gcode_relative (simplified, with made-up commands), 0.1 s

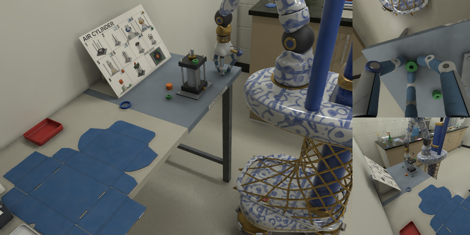R 380 -36 838, 0 0 -100, 69 73 0, 28, tips 0 -22 147, 19 11 147, -19 11 147. Base. Camera -215 1106 1580, 49 -62 -61, -82 -56 -10

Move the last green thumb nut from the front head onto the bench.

G91 G1 X0.0 Y0.0 Z0.0 A0.0 B0.0 C0.0 S34.9
